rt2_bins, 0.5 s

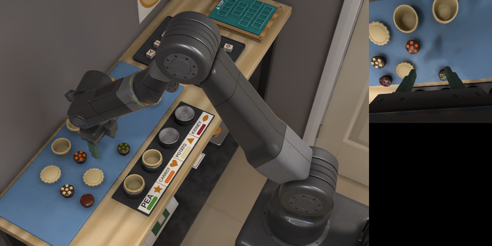R 598 49 70, 3 0 -100, 0 -100 0, 66. Base. Camera 13 663 1226, 29 -54 -79, -88 -48 0

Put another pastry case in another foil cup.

0 202 155 126 127 134 128 101 128 128 128
